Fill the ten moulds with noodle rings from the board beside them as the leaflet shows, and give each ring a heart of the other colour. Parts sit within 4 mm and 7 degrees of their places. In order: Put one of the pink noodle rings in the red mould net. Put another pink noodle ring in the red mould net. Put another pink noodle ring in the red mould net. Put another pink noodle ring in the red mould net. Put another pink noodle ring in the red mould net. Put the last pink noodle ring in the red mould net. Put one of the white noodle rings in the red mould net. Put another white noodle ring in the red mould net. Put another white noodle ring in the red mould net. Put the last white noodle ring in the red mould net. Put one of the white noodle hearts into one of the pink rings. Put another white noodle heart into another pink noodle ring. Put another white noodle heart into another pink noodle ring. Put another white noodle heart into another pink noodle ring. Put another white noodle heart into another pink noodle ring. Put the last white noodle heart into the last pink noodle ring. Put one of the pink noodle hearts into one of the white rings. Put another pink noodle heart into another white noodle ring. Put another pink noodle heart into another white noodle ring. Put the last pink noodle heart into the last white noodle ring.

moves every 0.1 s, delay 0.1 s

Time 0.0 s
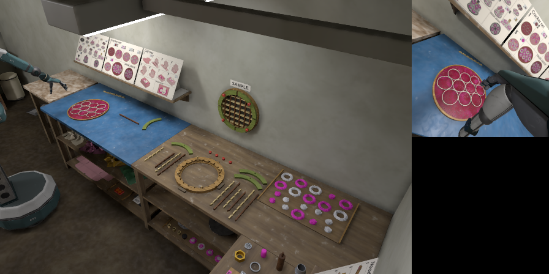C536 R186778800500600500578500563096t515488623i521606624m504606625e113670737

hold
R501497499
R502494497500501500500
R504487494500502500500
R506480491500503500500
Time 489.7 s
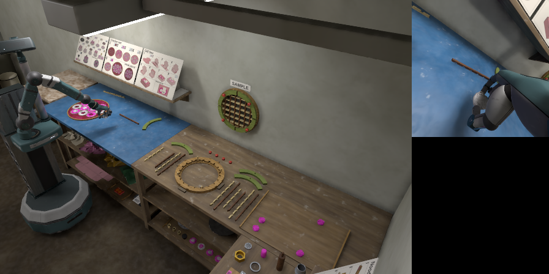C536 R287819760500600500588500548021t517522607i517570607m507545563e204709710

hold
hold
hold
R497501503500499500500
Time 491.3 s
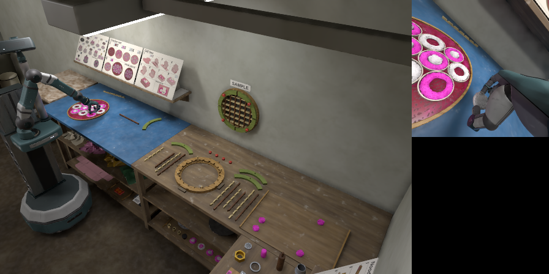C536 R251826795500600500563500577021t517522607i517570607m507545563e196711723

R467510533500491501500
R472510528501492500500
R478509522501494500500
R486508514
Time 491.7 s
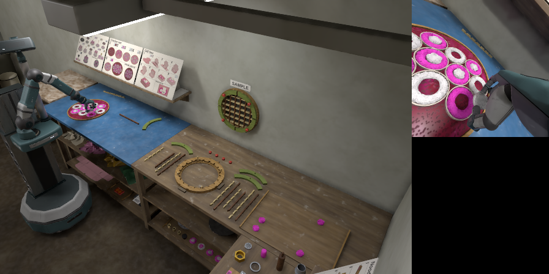C536 R240831806500600500554500584021t517522607i517570607m507545563e195713730

R492507507500498500500
R496504503
hold
R499500501
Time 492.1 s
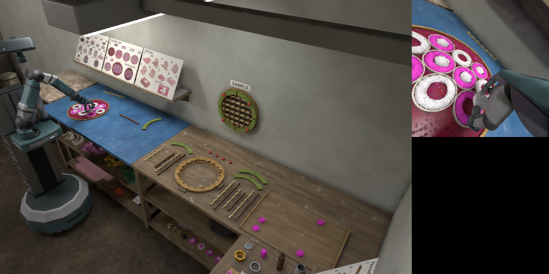C536 R238833808500600500552500585021t517522607i517570607m507545563e195714732

hold
hold
hold
R499505499
R499510499
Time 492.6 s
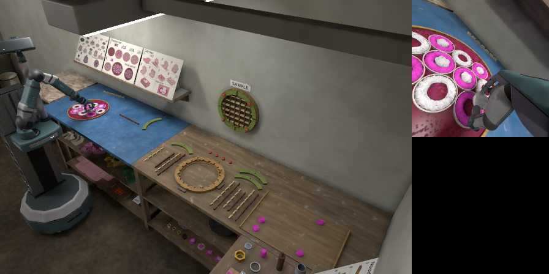C536 R237833808500600500552500585021t517522607i517570607m507545563e195715732

R499512500
R500512500
R500511500
R500508500
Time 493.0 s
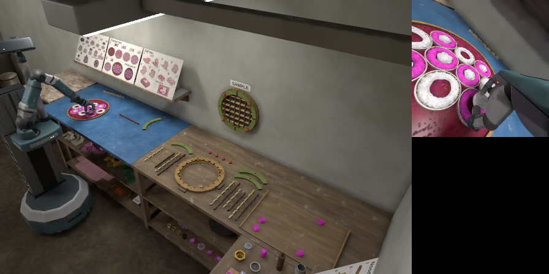C536 R237839808500600500552500585021t517522607i517570607m507545563e197717735

R499505500
R500503499
hold
R500500500
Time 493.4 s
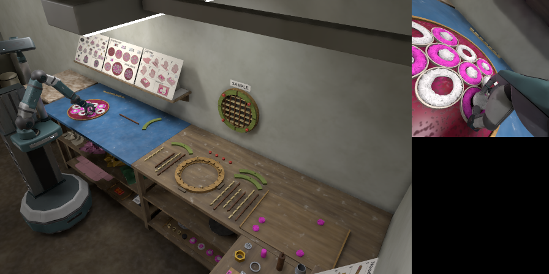C536 R237840808500600500552500585021t517522607i517570607m507545563e197718736

hold
hold
R500499500t501504499i500496499
R500498500t500501500i500499500
R500496500t500499500i500501500
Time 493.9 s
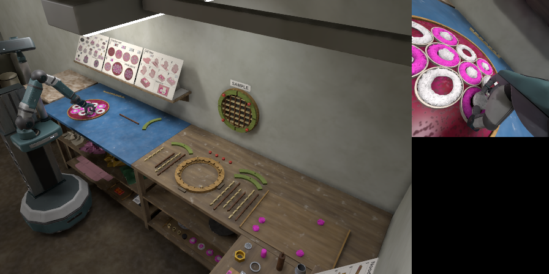C536 R237840808500600500552500585021t518522607i517571608m507545563e197718736

R500495500t499496500i500503500
R499492499t499495500i500505499
R500488499t498493500i499507499m500499505
R502479497500501500500t499496500i499505500m500498507
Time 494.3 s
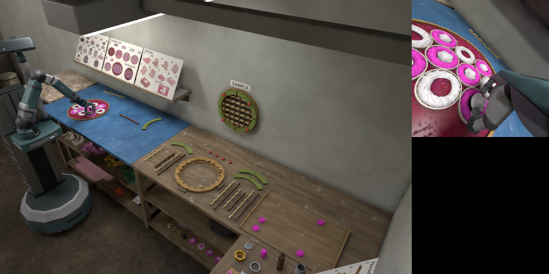C536 R237836808500600500552500585029t517517607i517576607m507545564e196716734

R505471494500502500500t499499500m500498507
R512468484500504500500m500499507
R520470474500507500500
R527477466500509500500
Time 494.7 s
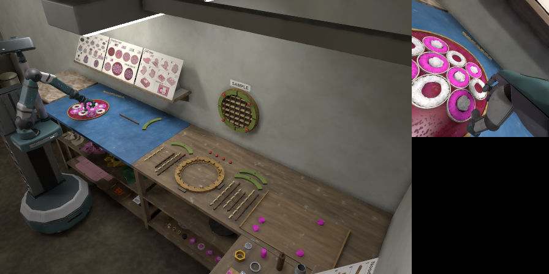C536 R244822800500600501559499581030t515516607i516578608m507543573e193710724

R531484461500510500500
R533491458499511500500
R534495458499511500500m500500501
R535499457499512500500
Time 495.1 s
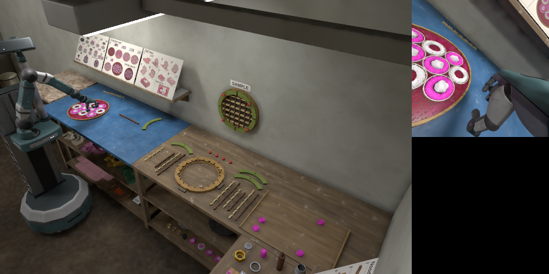C536 R256819786500600500570500572030t515516607i516578608m507543574e193707715

R535500456500512500500
R535500456500512500500
R535500456500512500500
R536500456499512499500
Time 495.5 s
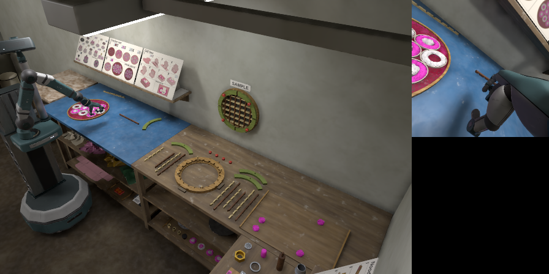C536 R270819768499600501582500558030t515516607i516578608m507543574e196706710

R535500455499511499500
R535501455499511500500
R535501456500512500500
R533501457500511499500
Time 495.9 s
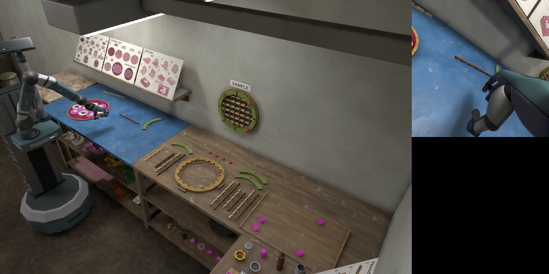C536 R287819749500600501591500541030t515516607i516578608m506543574e201707706

R531500460500510499500
R526500466499508500500
R521500472499506500500
R514500480500504499500
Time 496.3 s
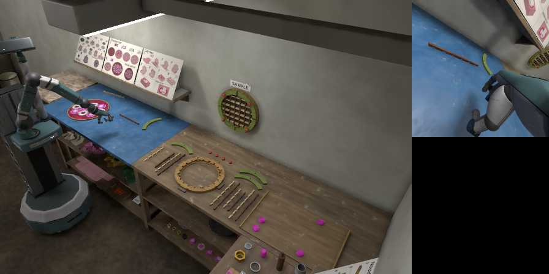C536 R297819736500600500595500530030t515516607i516578608m506543574e206709703

R509500487500503499500
R505500493
hold
hold
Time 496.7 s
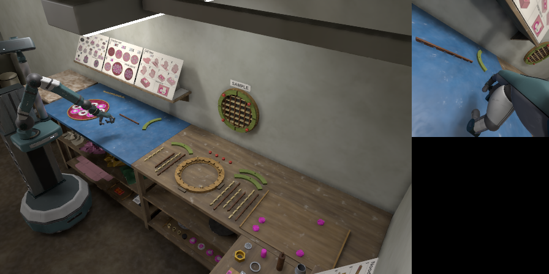C536 R299819734500600500596500529030t515516607i516578608m506543574e208709702

hold
R500500499
B503500500
B508500500
B513500500
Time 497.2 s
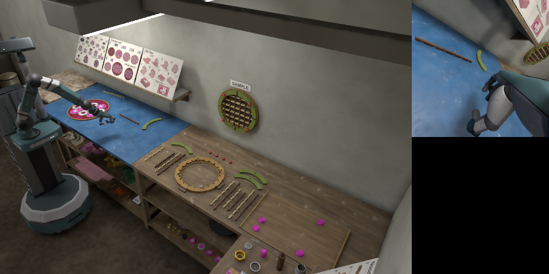C536 R300819733500600500596500529030t515516607i516578608m506543574e209709701

B516500500
B520500500
B524500500
B529500500
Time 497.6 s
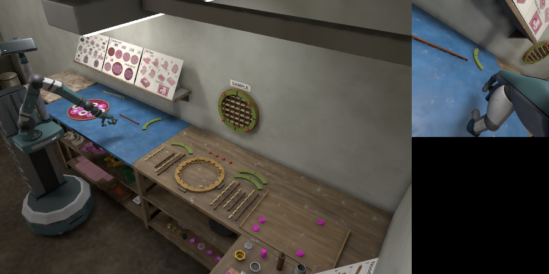C536 R308819726500600500596500529030t515516607i516578608m506543574e215709696

B532500500
B536500500
B539500500
B543500500
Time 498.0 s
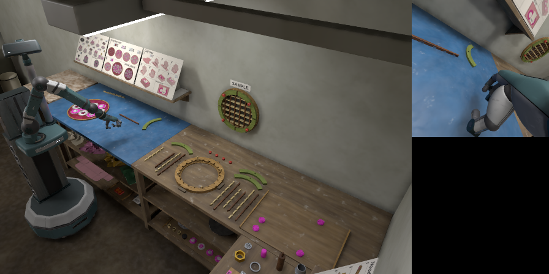C536 R318819718500600500596500529030t515516607i516578608m506543574e227709686

B546500500
B550500500
B553500500
B555500500
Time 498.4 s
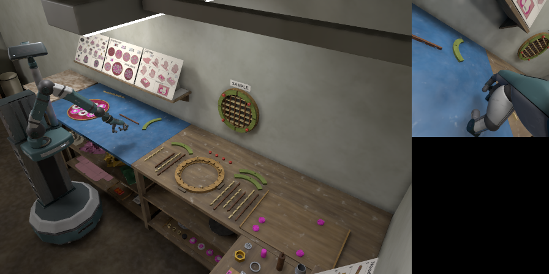C536 R335819704500600500596500529030t515516607i516578608m506543574e244709673

B558500500
B561500500
B564500500
B566500500
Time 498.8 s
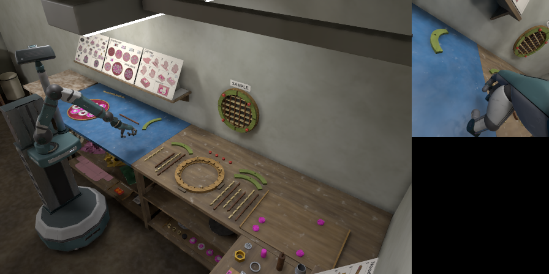C536 R356819688500600500596500529030t515516607i516578608m506543574e264709656

B567500500
B569500500
B571500500
B573500500
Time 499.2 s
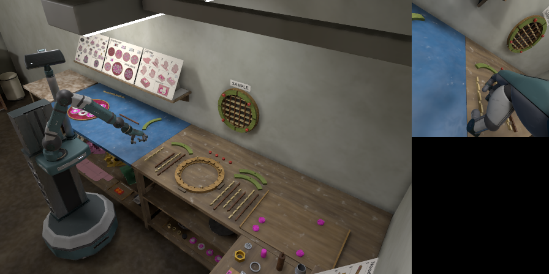C536 R379819669500600500596500529030t515516607i516578608m506543574e288709637

B574500501
B574500501
B575500500
B576500500
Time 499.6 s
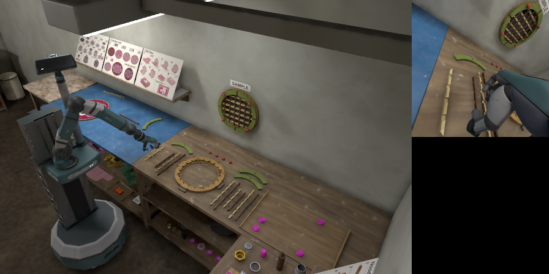C536 R407819646500600500596500529030t515516607i516578608m506543574e313709617

B577500500
B576500500
B575500500
B575500500
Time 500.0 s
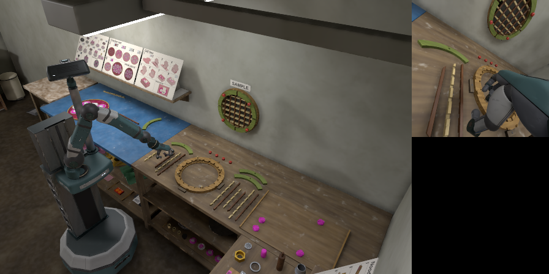C536 R430819628500600500596500529030t515516607i516578608m506543574e339709596

B575500500
B574500500
B573500500
B571500500
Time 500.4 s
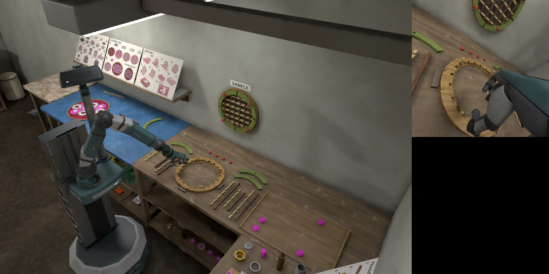C536 R455819607500600500596500529030t515516607i516578608m506543574e364709576

B570500500
B569500500
B567500500
B564500500
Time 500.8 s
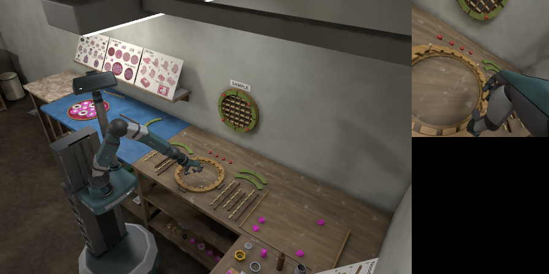C536 R478819588500600500596500529030t515516607i516578608m506543574e387709557

B561500500
B559500500
B556500500
B553500500
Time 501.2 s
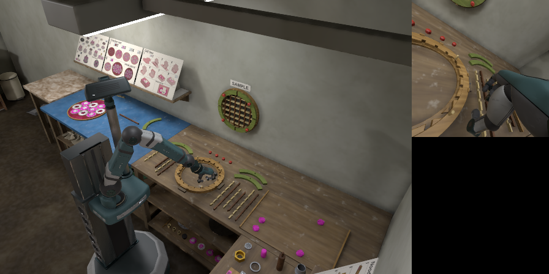C536 R501819570500600500596500529030t515516607i516578608m506543574e407709541

B550500500
B548500500
B544500500
B541500501
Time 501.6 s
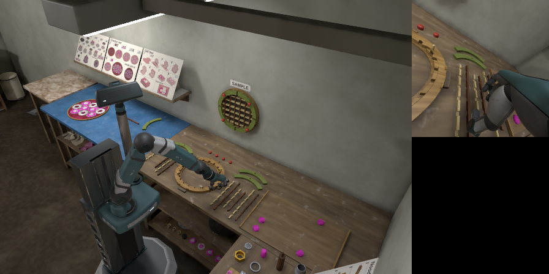C536 R515819559500600500596500529030t515516607i516578608m507543574e423709528

B537500501
B533500500
B529500500
B525500500
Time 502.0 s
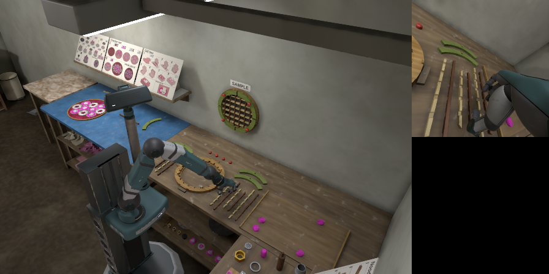C536 R526819550500600500596500529030t515516607i516578608m506543574e435709519

B521500500
B518500500
B514500500
B509500500
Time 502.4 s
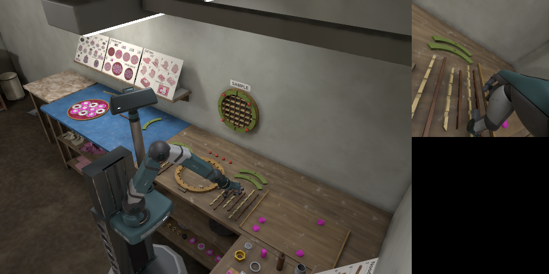C536 R532819545500600500596500529030t515516607i516578608m506543574e441709513

B505500500
hold
hold
hold
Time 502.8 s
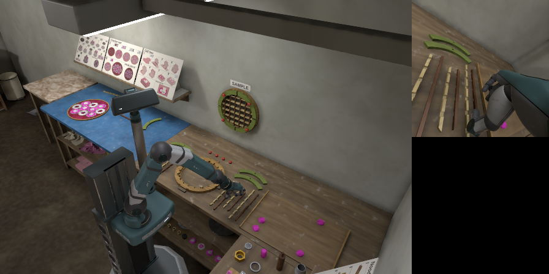C536 R533819544500600500596500529030t515516607i516578608m506543574e442709513

hold
B505500505
B511500511
B512500512
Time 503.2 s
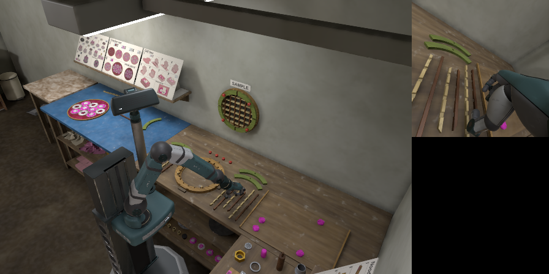C536 R534819545500600500595500530030t515516607i516578608m506543574e444709512

B508500508
B508500511
B515500523
R501500500 B526501538
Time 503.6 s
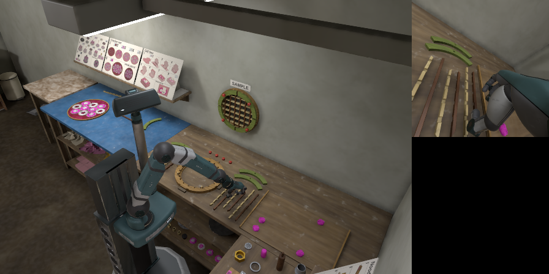C536 R536819548501600500594499534030t515516607i516578608m506543574e447709511

R501501500 B535502551
R500500501 B542502561
B546503566
R500500500 B549503572
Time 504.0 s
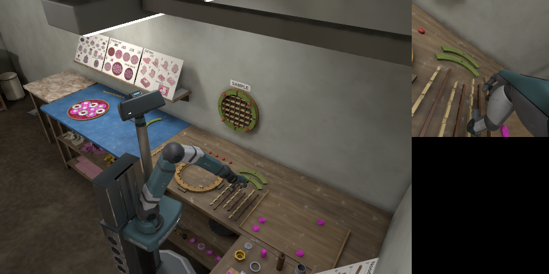C536 R542819566500600500585500553030t515516607i516578608m506543574e461709511

B550503573
B549503570
B545503565
B539502557
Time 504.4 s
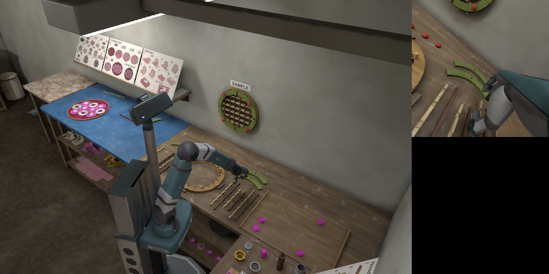C536 R545819582500600500574500568030t515516607i516578608m506543574e476709514

B532502546
B523501533
B513501517
R500499499
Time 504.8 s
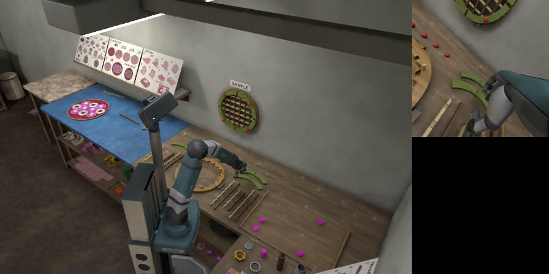C536 R545819592500600500566500575030t515516607i516578608m506543574e484709517

hold
hold
hold
R504500497500501500500
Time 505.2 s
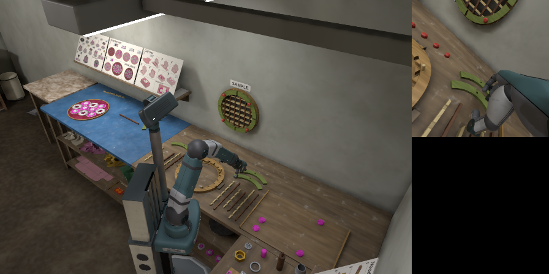C536 R545819591500600500566500575030t515516607i516578608m506543574e484709516

R510501493500503500500
R518502487500505500500
R525502481500506500500
R533503475500508500500
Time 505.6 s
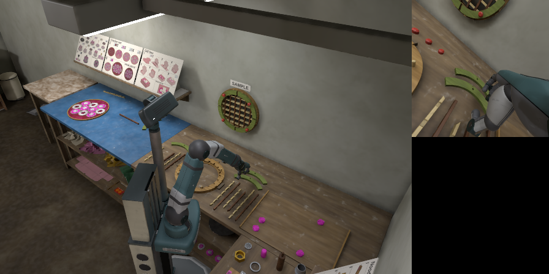C536 R552819586500600500571500570030t515516607i516578608m506543574e487710516

R539504470500510500500
R543504468500510500500
R544503467500510500500
R544504466500510500500
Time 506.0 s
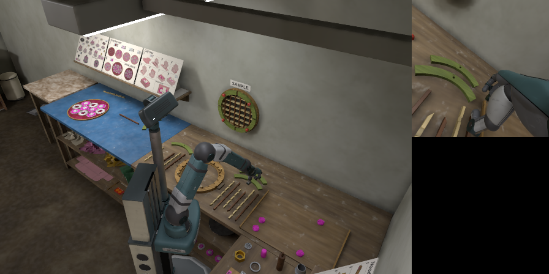C536 R570821574500600500581500559030t515516607i516578608m506543574e494712514

R544504466500510500500
R544504466500509499500
R544504466500509499500
R544504466500509500500
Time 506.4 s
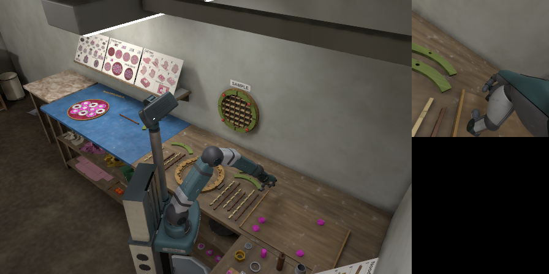C536 R589823561500600500588500547030t515516607i516578608m506543574e503717511

R543504466500508500500
R543504466500508499500
R543503467500508499500
R543504467500508500500
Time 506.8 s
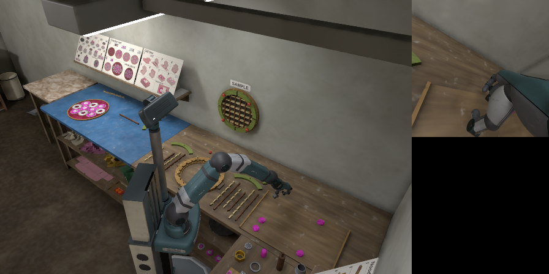C536 R608825548500600500594500535030t515516607i516578608m506543574e513723508

R543504467500507499500
R543504466500507499500
R543504467500507499500
R543504467500506499500
